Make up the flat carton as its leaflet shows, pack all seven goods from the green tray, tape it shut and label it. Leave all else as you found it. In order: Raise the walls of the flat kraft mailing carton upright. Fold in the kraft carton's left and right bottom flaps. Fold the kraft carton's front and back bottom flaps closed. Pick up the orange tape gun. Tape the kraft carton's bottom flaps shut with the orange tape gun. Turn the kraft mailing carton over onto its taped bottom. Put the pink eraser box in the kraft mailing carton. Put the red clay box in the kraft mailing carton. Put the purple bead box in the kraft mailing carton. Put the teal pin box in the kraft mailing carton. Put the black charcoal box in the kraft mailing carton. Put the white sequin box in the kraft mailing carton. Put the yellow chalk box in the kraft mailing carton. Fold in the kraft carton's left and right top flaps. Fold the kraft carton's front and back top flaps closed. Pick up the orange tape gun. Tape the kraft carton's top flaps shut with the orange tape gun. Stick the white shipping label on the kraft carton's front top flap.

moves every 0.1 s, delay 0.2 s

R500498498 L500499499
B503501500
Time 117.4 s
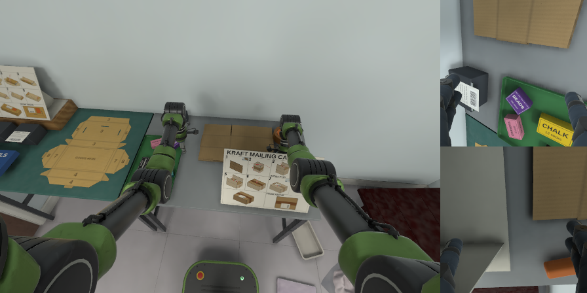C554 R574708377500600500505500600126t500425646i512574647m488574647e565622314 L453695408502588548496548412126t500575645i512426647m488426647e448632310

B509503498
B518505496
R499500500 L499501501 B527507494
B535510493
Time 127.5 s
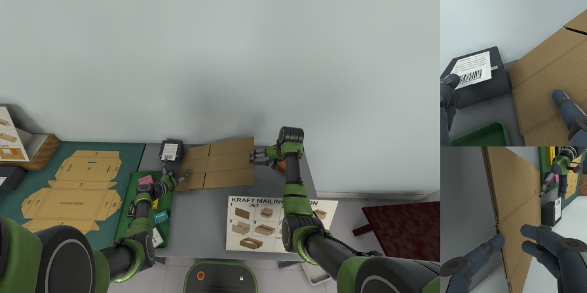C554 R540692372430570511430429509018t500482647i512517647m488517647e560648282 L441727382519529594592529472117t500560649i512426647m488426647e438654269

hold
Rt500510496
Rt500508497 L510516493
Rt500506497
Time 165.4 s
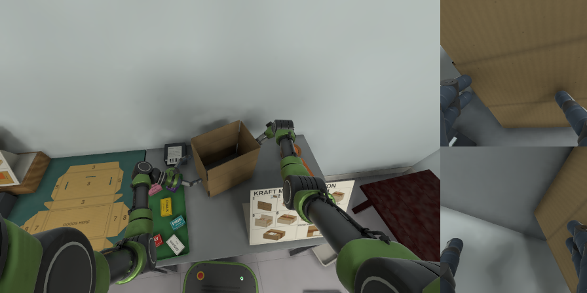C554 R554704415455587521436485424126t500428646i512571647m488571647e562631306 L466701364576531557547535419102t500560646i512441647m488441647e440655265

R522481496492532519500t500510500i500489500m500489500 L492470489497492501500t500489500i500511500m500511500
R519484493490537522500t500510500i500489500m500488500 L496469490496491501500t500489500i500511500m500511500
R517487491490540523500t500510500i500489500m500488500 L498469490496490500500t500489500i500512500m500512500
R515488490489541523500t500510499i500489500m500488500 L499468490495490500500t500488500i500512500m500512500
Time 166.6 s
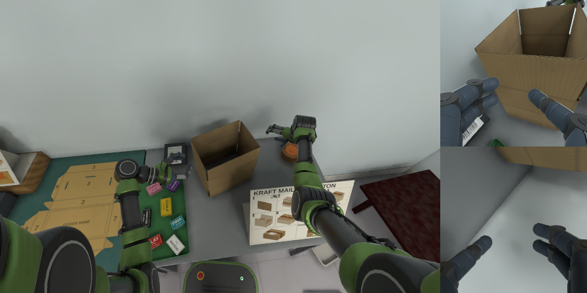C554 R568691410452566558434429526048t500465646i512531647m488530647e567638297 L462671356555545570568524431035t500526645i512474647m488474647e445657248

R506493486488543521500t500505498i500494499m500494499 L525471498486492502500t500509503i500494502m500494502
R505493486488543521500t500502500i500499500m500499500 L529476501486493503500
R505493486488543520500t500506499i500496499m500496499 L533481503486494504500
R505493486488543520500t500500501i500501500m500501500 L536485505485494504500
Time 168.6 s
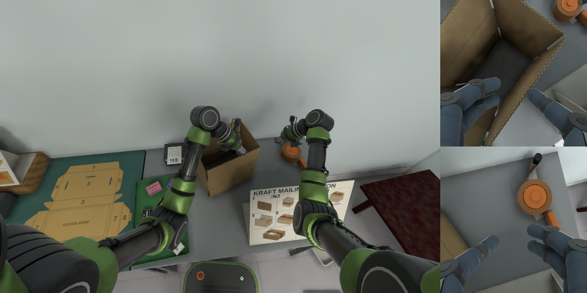C554 R578680388511596525599492486034t500474646i512525646m488525646e568643289 L514657363515595528586502448034t500526646i512475647m488475647e462646287

R502494491491524511500 L517502501493499505500
R502495491492522510500 L515502501493499505500
R502496493494516507500 L510501501
R501497496 L506500500
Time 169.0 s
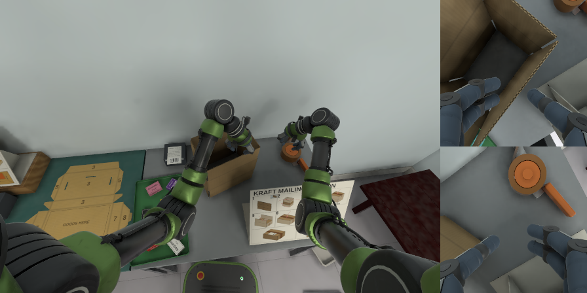C554 R579679385505599512592500461034t500474646i512525646m488525646e569642290 L520658363509598520586502449034t500526646i512475647m488475647e466643291

hold
hold
hold
hold
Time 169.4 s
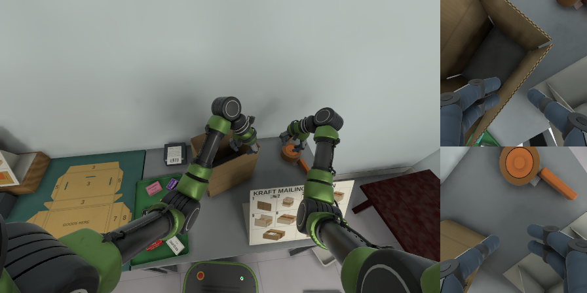C554 R580678383500600507586503449034t500474646i512525646m488525646e570642290 L522658364506599516586503449034t500526646i512475647m488475647e469640294

hold
R498499499 L498500499
hold
hold
R498499498
L498499498
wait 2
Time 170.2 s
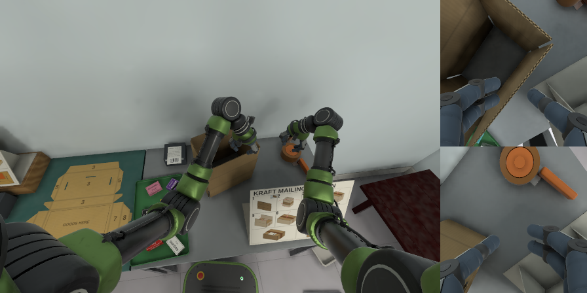C554 R580678383500600507586503449034t500474646i512525646m488525646e570642289 L522659364506599516586503449034t500526646i512475647m488475647e469640294

R499498499 L499498499
R499494499e500494502 L499494499e501494502
R499486499e500486502 L499486499e501486502
R499476499e500477503 L499477499e501477502
R499468499e500471503 L499469499e501471503
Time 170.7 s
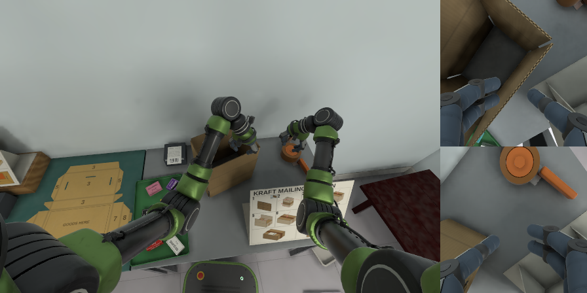C554 R580678383500600507586503449034t500474646i512525646m488525646e570642289 L522658364506599516586503449034t500526646i512475647m488475647e469640294

R499464499e501469503 L499465499e501469504
R499467499e500470503 L499467499e501469503
R499469499e500470503 L498470499e500470502
R499473499e500471502 L498474499e500471501
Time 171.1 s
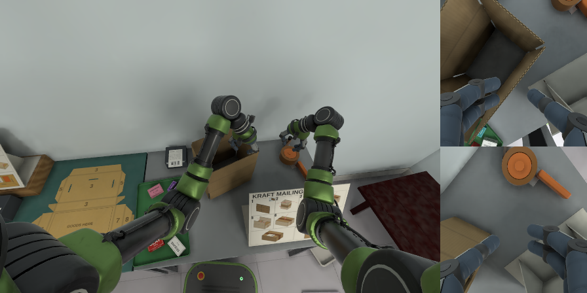C554 R580676383500600507586503449034t500474646i512525646m488525646e570642290 L522657364506599516586503449034t500526646i512475647m488475647e469640294

R499479499e500473501 L498479499e499474499
hold
L499494498
hold
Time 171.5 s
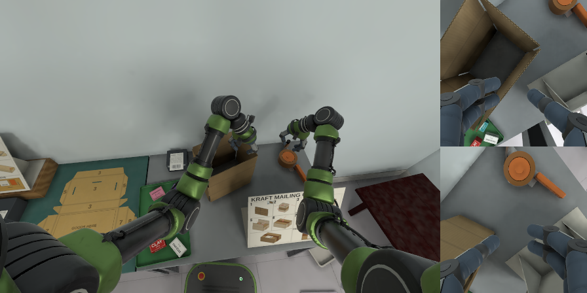C554 R580677383500600507586503449034t500474646i512525646m488525646e570643290 L522658364506599516586503449034t500526646i512475647m488475647e469641294

hold
hold
B500497504
B499491515
B498483529
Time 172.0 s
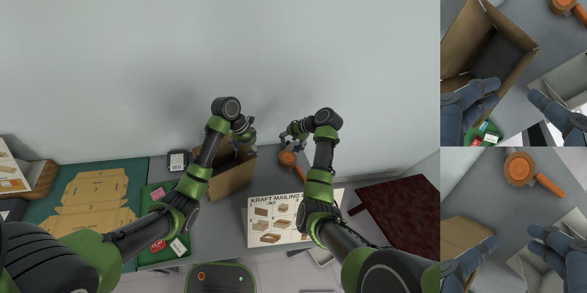C554 R580678383500600507586503449034t500474646i512525646m488525646e570642289 L522658364506599516586503449034t500526646i512475647m488475647e469640294

B497476543
B496469554
B496463563
B496459569
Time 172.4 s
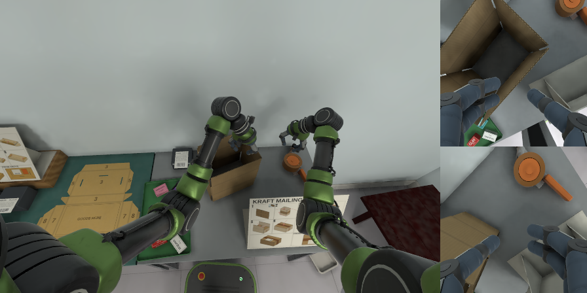C554 R580678383500600507586503449034t500474646i512525646m488525646e571642289 L523658364507599516586502449034t500526646i512475647m488475647e470640294

B496457574
B496457576
B496458575
B496460570
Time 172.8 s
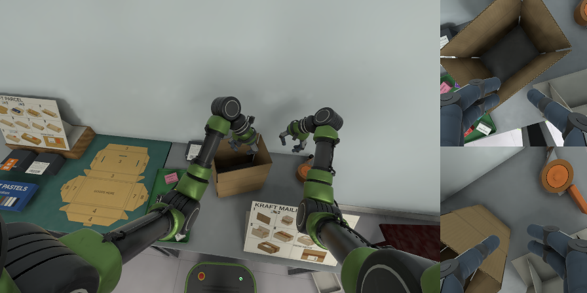C554 R580678384500600507586503449034t500474646i512525646m488525646e570642290 L522658364506599516586503449034t500526646i512475647m488475647e469640294

B496463564
B497468555
B497475544
B498482531
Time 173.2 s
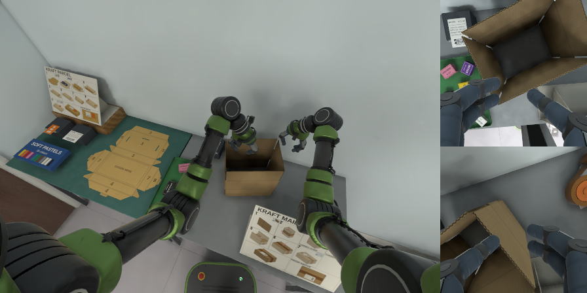C554 R580678384500600507586503449034t500474646i512525646m488525646e570642290 L522658364506599516586503449034t500526646i512475647m488475647e468640294

R497498499 B499490518
hold
hold
hold
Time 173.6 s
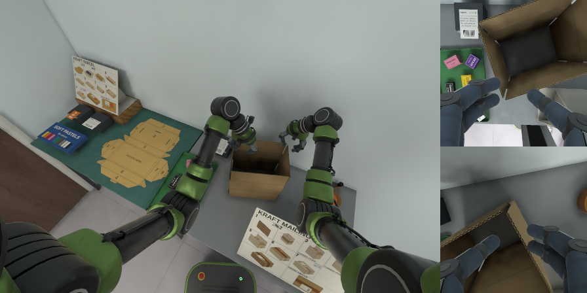C554 R579678384500600507586503449034t500474646i512525646m488525646e569642290 L521658364506599516586503449034t500526646i512475647m488475647e467641294

hold
hold
hold
hold
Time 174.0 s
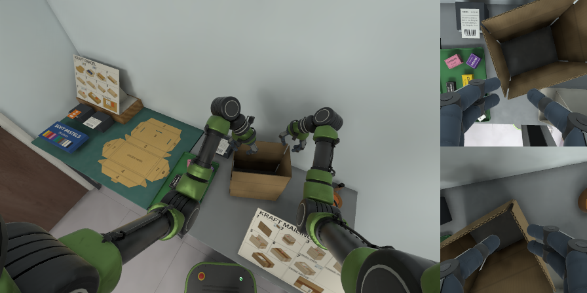C554 R580678383500600507586503449034t500474646i512525646m488525646e571642289 L522658364507599516586502449034t500526646i512475647m488475647e469640294

hold
hold
hold
L488519500499498500500
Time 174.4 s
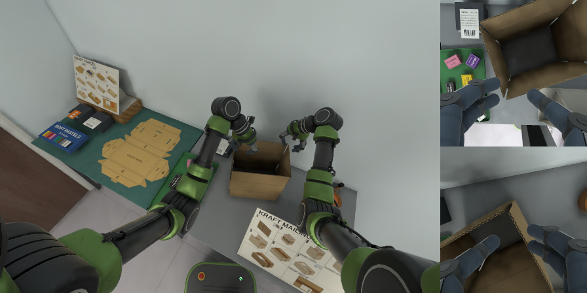C554 R580678383500600507586503449034t500474646i512525646m488525646e570642290 L522658364506599516586503449034t500526646i512475647m488475647e468640294

L478539501497497501500
L468555500494499504500
L466556499492502506500
L473540499493503505500
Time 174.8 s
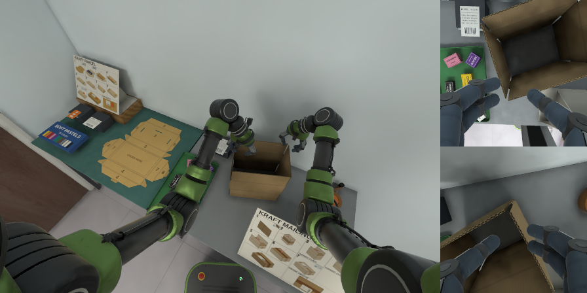C554 R580678383500600507586503449034t500474646i512525646m488525646e570642290 L518665364505599514587502451034t500526646i512475647m488475647e465643292

L484522498
hold
hold
hold
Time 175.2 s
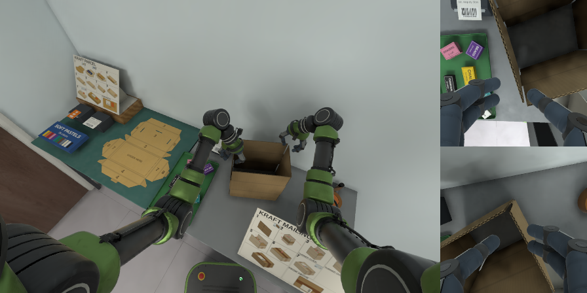C554 R580678383500600507586503449034t500474646i512525646m488525646e570642289 L511678364501600507586503449034t500526646i512475647m488475647e464643291

hold
R504511497 L503511498
R509522496 L506522497
R508530497500501499500 L507530494
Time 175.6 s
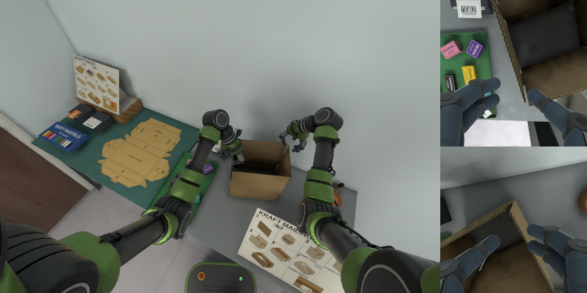C554 R580678383500600507586503449034t500474646i512525646m488525646e570642289 L510678364501600507586503448034t500526646i512475647m488475647e463643291

R504529501 L506529493
R498521507 L505522488
R493512512 L506513485
R488505511 L509506486
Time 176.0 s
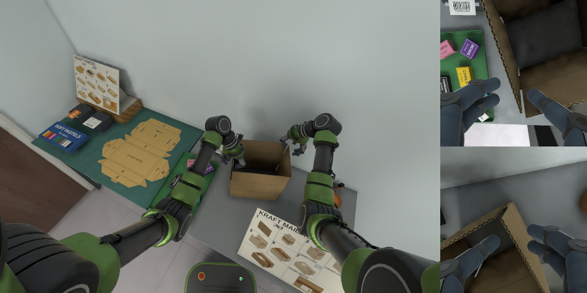C554 R582686383501600506585503448034t500474646i512525646m488525646e570643288 L513686363500600506586503448034t500526646i512475647m488475647e463644289

R484501506501499500500 L513501492501499499500
R479501496502494499500 L519502501502494499500
R474504488504488499500 L524504508504488498500
R470509482506482500500 L529509513505483496500
